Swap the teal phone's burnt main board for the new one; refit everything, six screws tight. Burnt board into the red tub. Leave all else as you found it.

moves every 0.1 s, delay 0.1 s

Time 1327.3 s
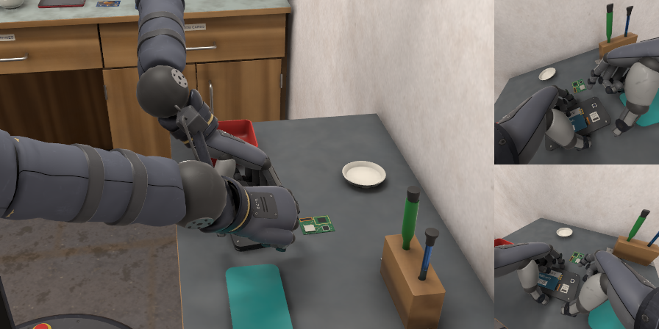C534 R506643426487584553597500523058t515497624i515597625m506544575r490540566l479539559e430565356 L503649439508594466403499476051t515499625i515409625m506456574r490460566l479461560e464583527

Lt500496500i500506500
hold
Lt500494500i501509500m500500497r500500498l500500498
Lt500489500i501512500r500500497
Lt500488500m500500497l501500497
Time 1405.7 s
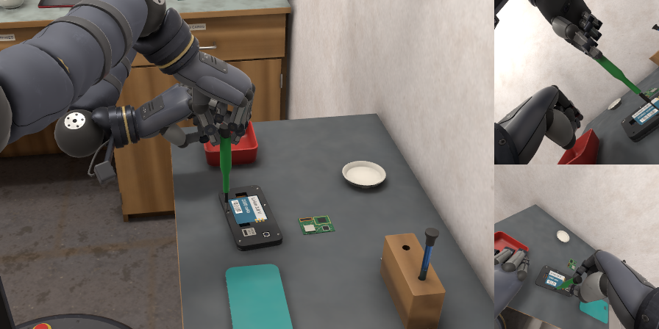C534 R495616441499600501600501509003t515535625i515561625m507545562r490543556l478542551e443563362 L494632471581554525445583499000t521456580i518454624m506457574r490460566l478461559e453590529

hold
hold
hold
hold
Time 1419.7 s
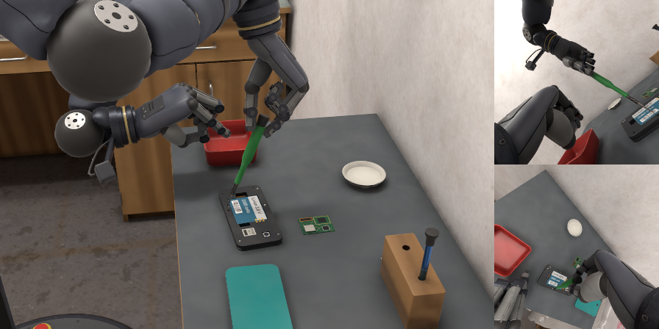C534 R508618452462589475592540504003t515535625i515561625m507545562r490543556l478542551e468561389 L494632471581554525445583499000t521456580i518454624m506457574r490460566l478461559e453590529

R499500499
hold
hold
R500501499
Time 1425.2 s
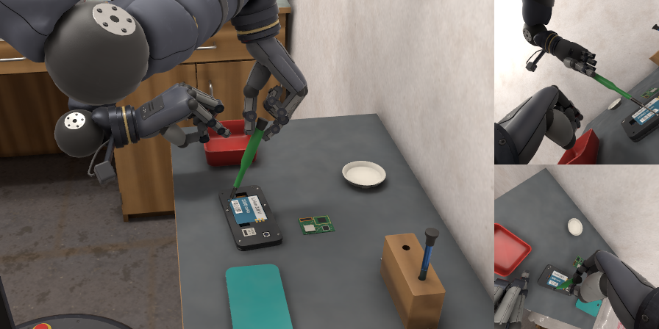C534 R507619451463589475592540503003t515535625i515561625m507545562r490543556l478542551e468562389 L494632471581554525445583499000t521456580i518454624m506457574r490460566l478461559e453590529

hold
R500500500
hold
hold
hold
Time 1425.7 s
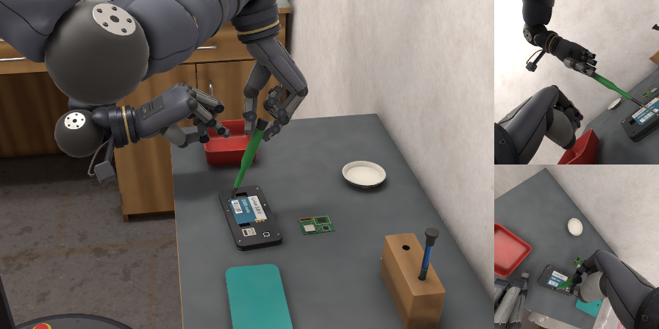C534 R507619451463589475592540503003t515535625i515561625m507545562r490543556l478542551e468562389 L494632471581554525445583499000t521456580i518454624m506457574r490460566l478461559e453590529

hold
R500500500
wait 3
R501500500
hold
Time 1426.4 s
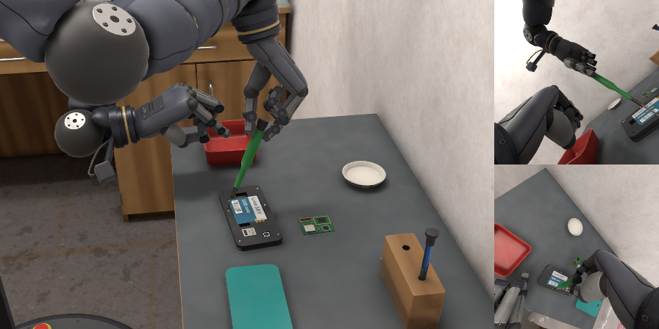C534 R507619451463589475592540503003t515535625i515561625m507545562r490543556l478542551e468562389 L494632471581554525445583499000t521456580i518454624m506457574r490460566l478461559e453590529

hold
hold
hold
R501500501
hold
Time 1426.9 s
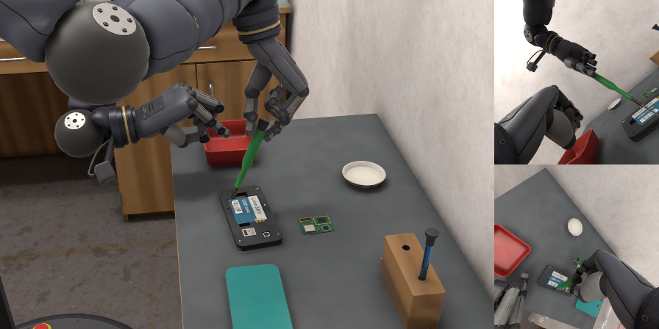C534 R508619451463589475592540503003t515535625i515561625m507545562r490543556l478542551e468562390 L494632471581554525445583499000t521456580i518454624m506457574r490460566l478461559e453590529

hold
hold
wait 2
R502500501
R504500502
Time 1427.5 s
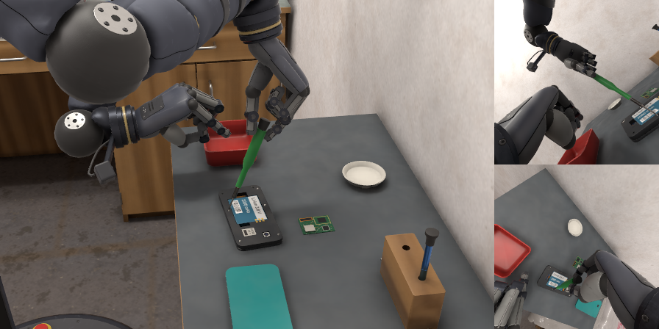C534 R508619452463589475592540503003t515535625i515561625m507545562r490543556l478542551e468562390 L494632471581554525445583499000t521456580i518454624m506457574r490460566l478461559e453590529

R506499503
R507499504
R505497503
R501494501
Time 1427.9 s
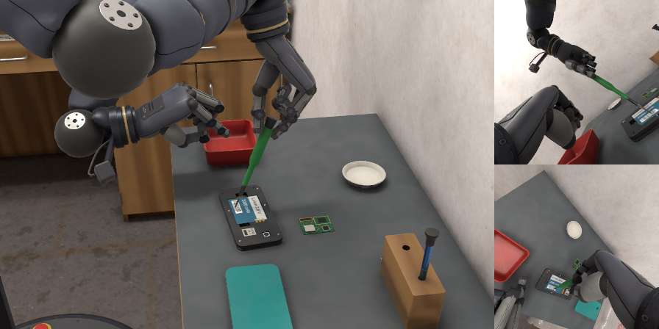C534 R511619453462589475592540503003t515535625i515561625m507545562r490543556l478542551e470561392 L494632471581554525445583499000t521456580i518454624m506457574r490460566l478461559e453590529

hold
hold
R500500500
hold
R500499501 L500500501
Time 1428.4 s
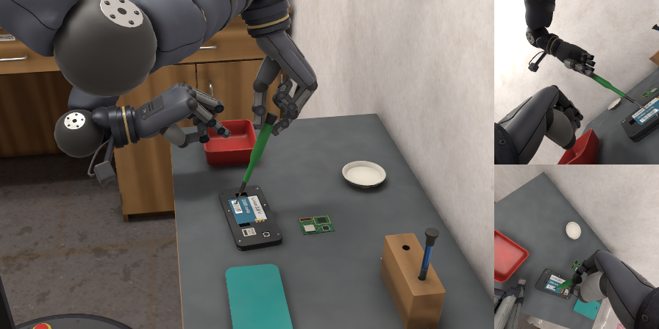C534 R511618453463589475592540503003t515535625i515561625m507545562r490543556l478542551e470561392 L494632471581554525445583499000t521456580i518454624m506457574r490460566l478461559e453590529

R498496502502500498500 L498500507e495502507
R496492502504500495500 L496500513e490504516
R495492502504500494500 L495501517e488506520
R495493503504500494500 L495500517e488506520
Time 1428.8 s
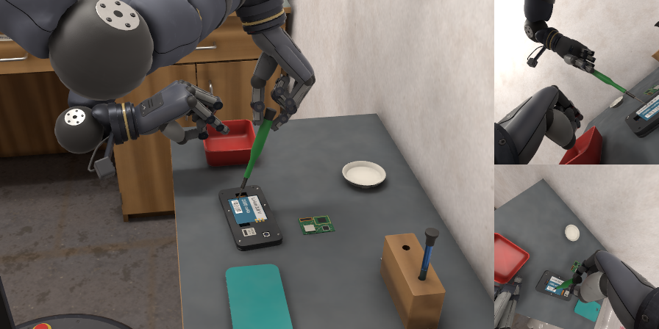C534 R510615454468592479594534505003t515535625i515561625m507545562r490543556l478542551e468561389 L493632475581554525445583499000t521456580i518454624m506457574r490460566l478461559e450591535

R496495503504500494500 L495500517e487505519
R496496503505500493500 L496500516e487503517
R495497502505500493500 L498500510e492502510
R494497501505500494500 Le497501503
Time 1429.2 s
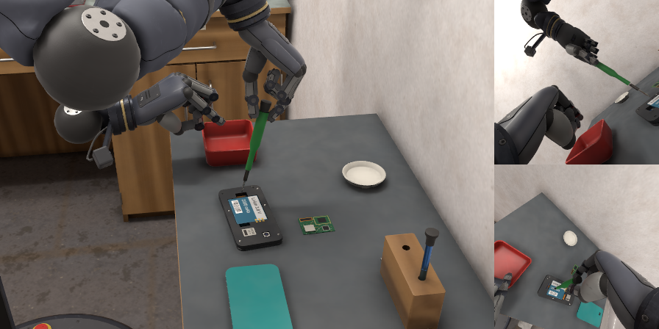C534 R509614455476596484597525507003t515535625i515561625m507545562r490543556l478542551e466562386 L491632481580554525445583499000t521456580i518454624m506457574r490460566l478461559e446593541

R495497502505500494500
R496497502504500494500
R495499502504500494500
R495500502505500494500
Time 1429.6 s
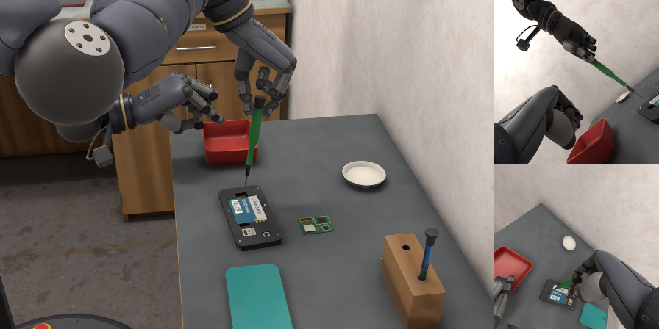C534 R507613456485598490598516508003t515535625i515561625m507545562r490543556l478542551e463563383 L491632482581554525445583499000t521456580i518454624m506457574r490460566l478461559e445593542

R495500502505500494500
R495500502504500493500
R495502502504500493500
R495504503504500494500
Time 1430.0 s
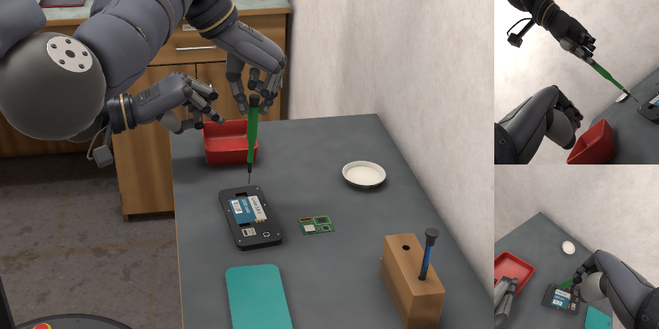C534 R505613457495600497599505509003t515535625i515561625m507545562r490543556l478542551e459565379 L491632482581554525445583499000t521456580i518454624m506457574r490460566l478461559e445593542

R496503502503500497500
hold
hold
hold
R500502501
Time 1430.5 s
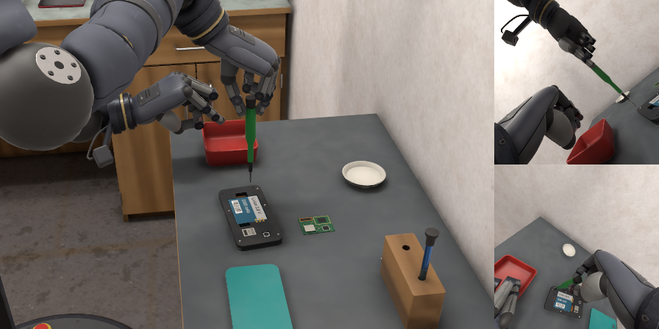C534 R504614458499600500600501509003t515535625i515561625m507545562r490543556l478542551e456567378 L491632482581554525445583499000t521456580i518454624m506457574r490460566l478461559e445593542

R500504501
R500505501
hold
R500502500
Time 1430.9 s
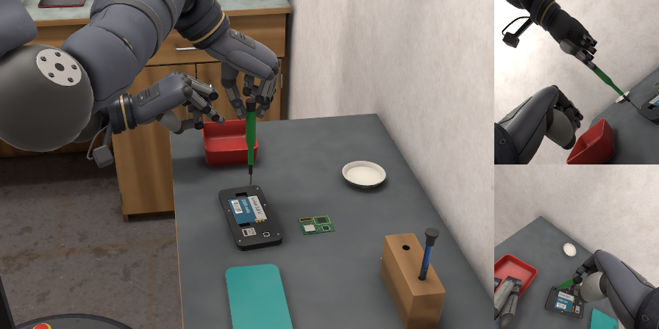C534 R504615459499600500600501509003t515535625i515561625m507545562r490543556l478542551e456568378 L491632482581554525445583499000t521456580i518454624m506457574r490460566l478461559e445593542

hold
hold
hold
hold
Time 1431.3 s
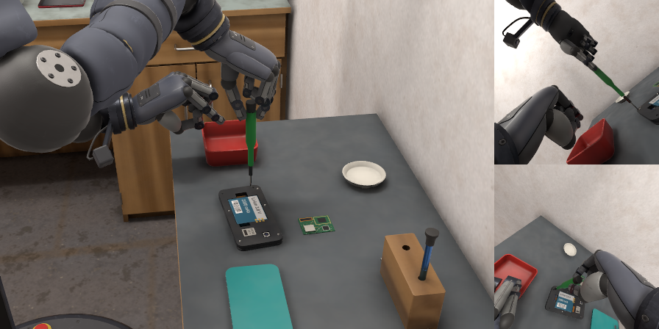C534 R504616459499600500600501509003t515535625i515561625m507545562r490543556l478542551e456568378 L491632482581554525445583499000t521456580i518454624m506457574r490460566l478461559e445593542

R501500499
hold
hold
hold
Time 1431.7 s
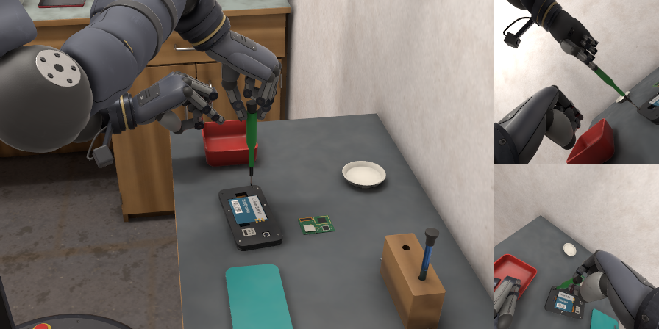C534 R505616458499600500600501509003t515535625i515561625m507545562r490543556l478542551e456568378 L491632482581554525445583499000t521456580i518454624m506457574r490460566l478461559e445593542

hold
hold
hold
hold
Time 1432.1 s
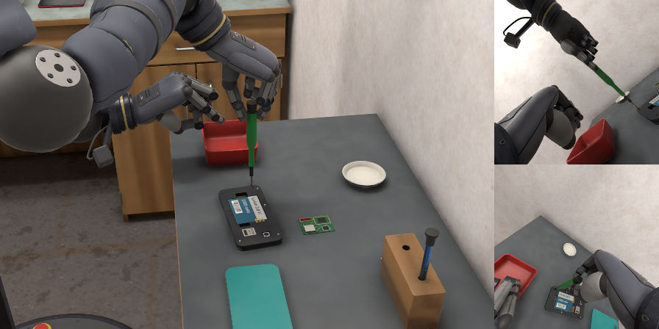C534 R505616458499600500600501509003t515535625i515561625m507545562r490543556l478542551e456568378 L491632482581554525445583499000t521456580i518454624m506457574r490460566l478461559e445593542

hold
hold
hold
hold
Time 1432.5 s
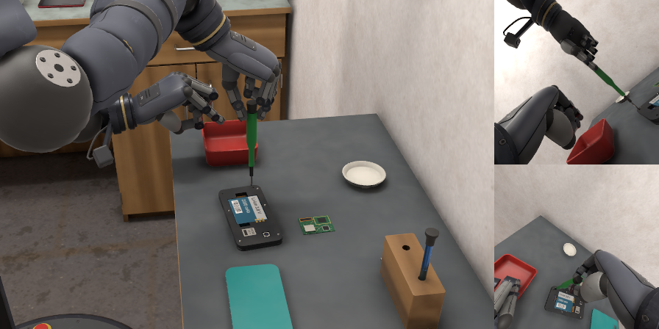C534 R505616458499600500600501509003t515535625i515561625m507545562r490543556l478542551e456568378 L491632482581554525445583499000t521456580i518454624m506457574r490460566l478461559e445593542

hold
hold
hold
hold
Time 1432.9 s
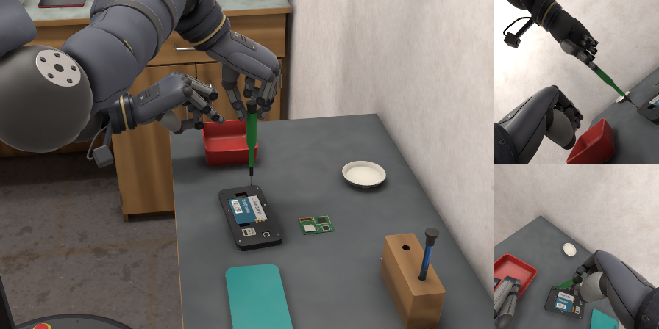C534 R505616458499600500600501509003t515535625i515561625m507545562r490543556l478542551e456568378 L491632482581554525445583499000t521456580i518454624m506457574r490460566l478461559e445593542

hold
hold
hold
hold
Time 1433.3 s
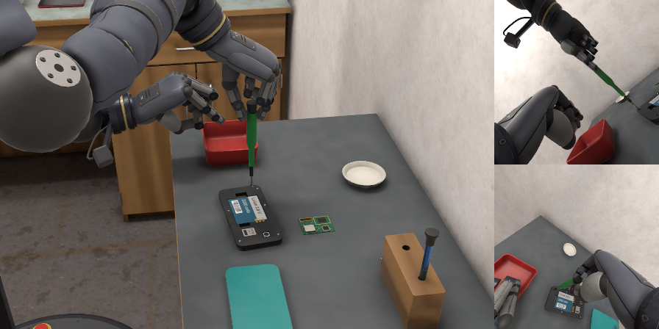C534 R505616458499600500600501509003t515535625i515561625m507545562r490543556l478542551e456568378 L491632482581554525445583499000t521456580i518454624m506457574r490460566l478461559e445593542

hold
hold
hold
hold
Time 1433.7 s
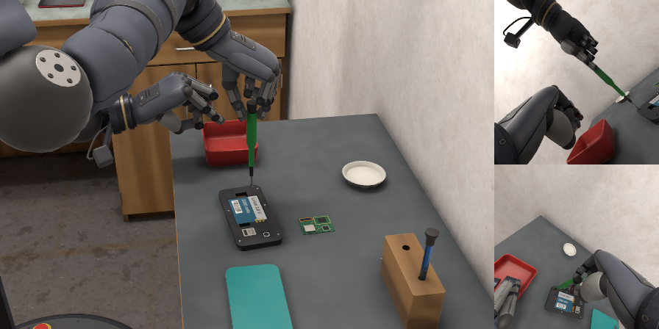C534 R505616458499600500600501509003t515535625i515561625m507545562r490543556l478542551e456568378 L491632482581554525445583499000t521456580i518454624m506457574r490460566l478461559e445593542

hold
hold
hold
hold
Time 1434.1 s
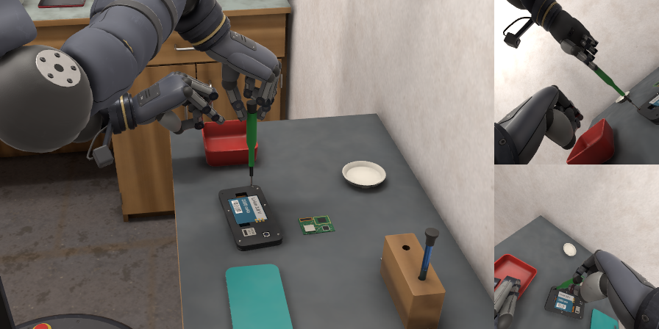C534 R505616458499600500600501509003t515535625i515561625m507545562r490543556l478542551e456568378 L491632482581554525445583499000t521456580i518454624m506457574r490460566l478461559e445593542

hold
hold
hold
hold
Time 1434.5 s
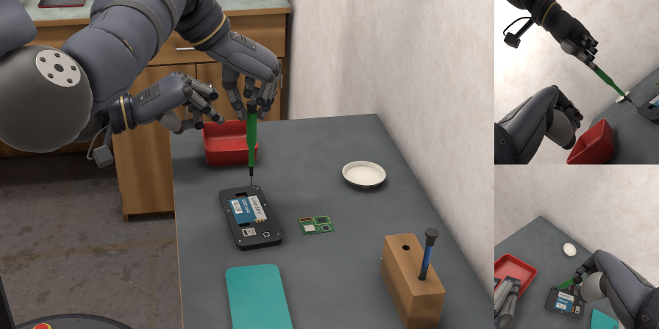C534 R505616458499600500600501509003t515535625i515561625m507545562r490543556l478542551e456568378 L491632482581554525445583499000t521456580i518454624m506457574r490460566l478461559e445593542

hold
hold
hold
R500499500
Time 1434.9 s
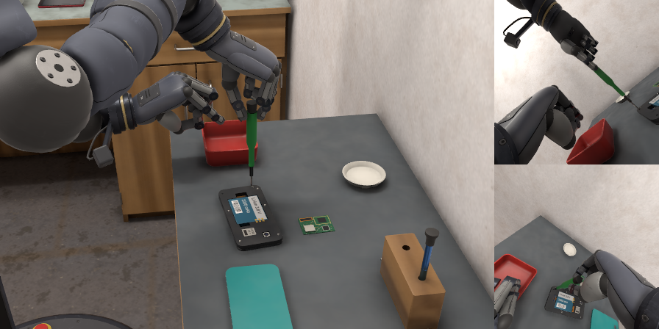C534 R505616458499600500600501509003t515535625i515561625m507545562r490543556l478542551e456568378 L491632482581554525445583499000t521456580i518454624m506457574r490460566l478461559e445593542

hold
R500499499
R500499499
hold
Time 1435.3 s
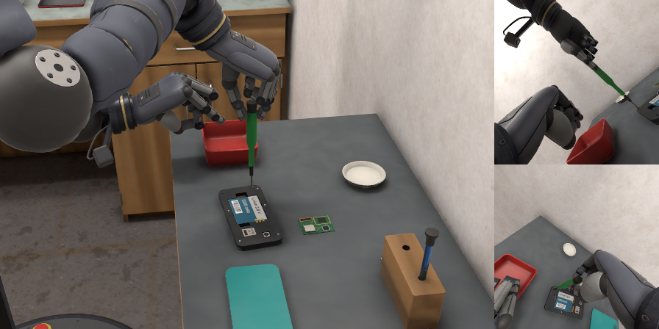C534 R505616458499600500600501509003t515535625i515561625m507545562r490543556l478542551e456567378 L491632482581554525445583499000t521456580i518454624m506457574r490460566l478461559e445593542

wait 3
R500499500
hold
R500498500
R500498500
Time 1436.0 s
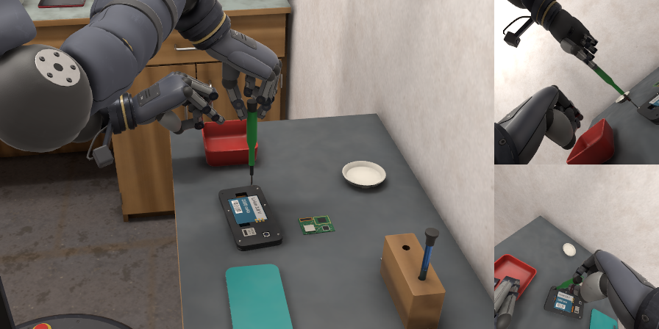C534 R505615458499600500600501509003t515535625i515561625m507545562r490543556l478542551e456567378 L491632482581554525445583499000t521456580i518454624m506457574r490460566l478461559e445593542

R500498500
Rt501511496
hold
hold
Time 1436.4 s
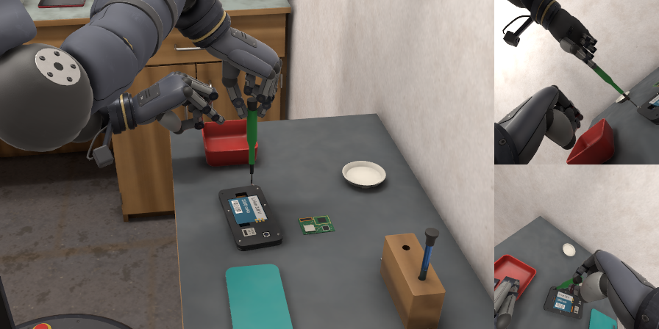C534 R505615458499600500600501509002t515535625i515561625m507545562r490543556l478542551e456567378 L491632482581554525445583499000t521456580i518454624m506457574r490460566l478461559e445593542

R502500497501500503500e502495496
R503500494503500506500e502492493
R504499493504500507500
R504499493504500507500
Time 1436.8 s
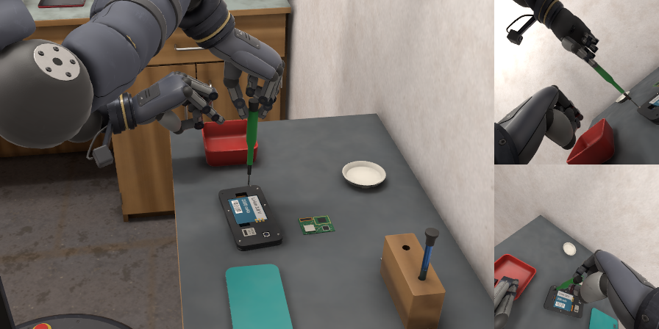C534 R505615457495600502599505509002t515535624i515561625m507545562r490543556l478542551e457565376 L491632482581554525445583499000t521456580i518454624m506457574r490460566l478461559e445593542

R503500493504500508500
R503501494504500508500
R503501493504500507500
R503501493504500507500
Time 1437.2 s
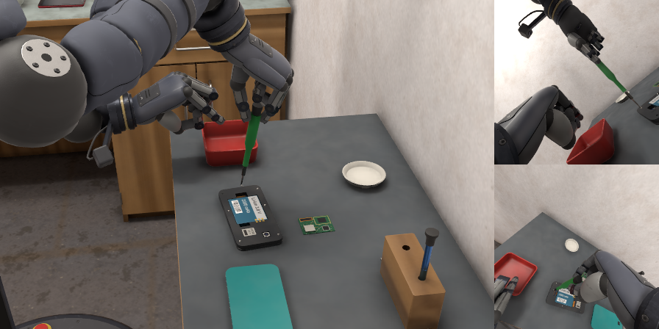C534 R506615454482598509598517510002t515535624i515561625m507545562r490543556l478542551e456563373 L491632482581554525445583499000t521456580i518454624m506457574r490460566l478461559e446593542

R503502493503500507500
R503502493503500507500
R503503493504500508500
R503503494504500508500
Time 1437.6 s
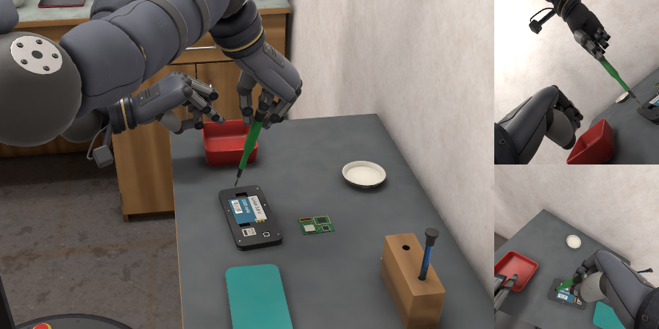C534 R507615451474595513596525511002t515535624i515561625m507545562r490543556l478542551e456562371 L491632482581554525445583499000t521456580i518454624m506457574r490460566l478461559e446593542

R503504494504500507500
R503504494504500507500
R502505493503500507500
R502505494503500507500
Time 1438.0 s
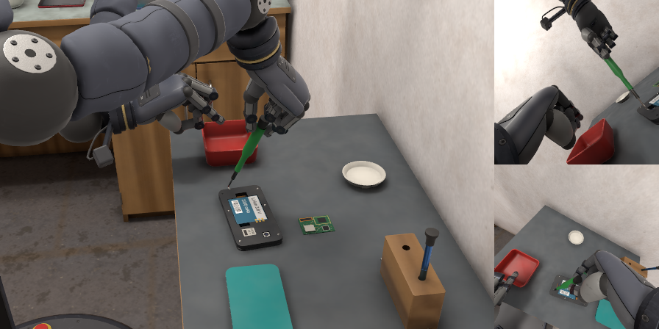C534 R508617449463591519593535513002t515535624i515561625m507545562r490543556l478542551e455561370 L491632482581554525445583499000t521456580i518454624m506457574r490460566l478461559e446593542

R502505494504500508500
R502505495504500507500
R502503497502500504500
R500501499
